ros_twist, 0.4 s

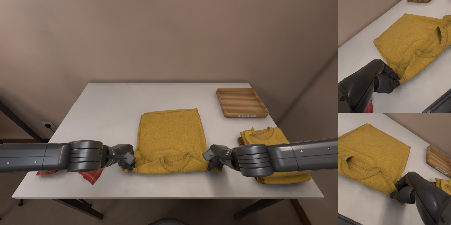R 340 -155 814, -17 18 -97, 99 0 -17, 0, tips 16 42 126, 22 53 126, 5 49 126, -13 47 122, -27 49 109. L 340 145 813, -20 -14 -97, -97 17 18, 0, tips 16 -41 124, 22 -53 126, 4 -46 125, -12 -47 121, -28 -49 110. Base. Head 0 42. Camera 110 0 1348, 69 0 -72, 0 -100 0

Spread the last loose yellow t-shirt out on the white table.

right_twist: {linear: {x: -0.006, y: -0.006, z: -0.006}, angular: {x: 0.00, y: 0.00, z: 0.00}}
right_gripper: {position: 0.000}
right_thumb: {thumb_x: 0.000, thumb_y: 0.000, thumb_z: 0.000}
right_index: {index_x: 0.000, index_y: 0.000, index_z: 0.000}
right_middle: {middle_x: 0.000, middle_y: 0.000, middle_z: 0.000}
right_ring: {ring_x: 0.000, ring_y: 0.000, ring_z: 0.000}
right_little: {little_x: 0.000, little_y: 0.000, little_z: 0.000}
left_twist: {linear: {x: -0.007, y: 0.007, z: -0.004}, angular: {x: 0.00, y: 0.00, z: 0.00}}
left_gripper: {position: 0.000}
left_thumb: {thumb_x: 0.000, thumb_y: 0.000, thumb_z: 0.000}
left_index: {index_x: 0.000, index_y: 0.000, index_z: 0.000}
left_middle: {middle_x: 0.000, middle_y: 0.000, middle_z: 0.000}
left_ring: {ring_x: 0.000, ring_y: 0.000, ring_z: 0.000}
left_little: {little_x: 0.000, little_y: 0.000, little_z: 0.000}
cmd_vel: {linear: {x: 0.000, y: 0.000}, angular: {z: 0.000}}
head: {pan: 0.00, tilt: 0.00}
